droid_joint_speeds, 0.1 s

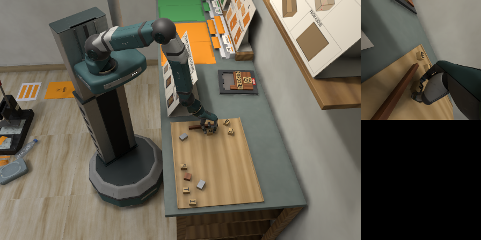R joints -33 59 110 -31 -30, 514 290 28, 28 -18 -94, 55 83 1, 14, tips 14 27 125, 15 68 125, 7 44 66. Torso joints 786. Base. Camera 1075 -388 1172, -48 41 -77, 65 76 0

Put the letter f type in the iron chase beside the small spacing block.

[0.06, -0.02, -0.10, 0.30, 0.90, 1.00, 0.000, 0.000, 0.000, 0.000, 0.000, 0.000, 0.000, 0.000, 0.000, 0.000, 0.000, 0.000, 0.00]
